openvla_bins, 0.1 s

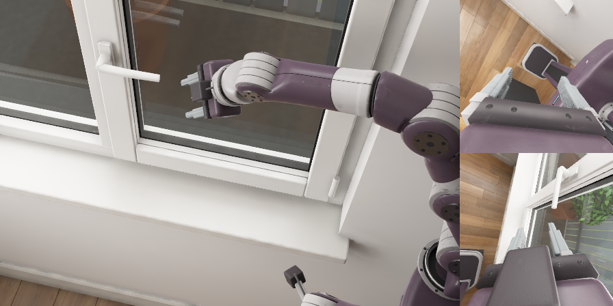R -68 -101 1225, -51 8 86, -14 -99 0, 49. L 147 313 1124, 10 37 93, 97 -23 -1, 94. Camera 2231, 4 -56 -83

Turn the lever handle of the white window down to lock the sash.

119 122 129 123 129 141 133 128 128 128 128 128 128 255
